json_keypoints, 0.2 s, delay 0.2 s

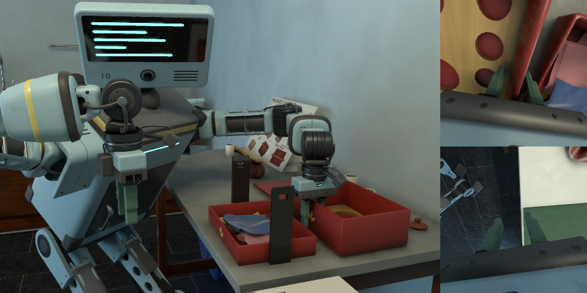R 411 -337 191, 1 0 -100, 88 -48 1, 41. L 574 160 44, 0 0 -100, -59 -81 0, 32. Base. Camera 955 -837 479, -55 81 -22, 83 56 1
{"right": {"points": [409.6, -336.6, 311.4, 384.4, -322.1, 191.1, 437.6, -351.0, 191.7]}, "left": {"points": [574.1, 159.5, 163.8, 558.7, 138.6, 43.8, 589.6, 180.6, 43.8]}, "base": [0.0, 0.0, 0.000]}

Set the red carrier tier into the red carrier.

{"left": {"points": [574.1, 159.5, 164.1, 562.0, 143.0, 44.1, 586.3, 176.1, 44.1]}, "base": [-0.1, -0.1, 0.000]}
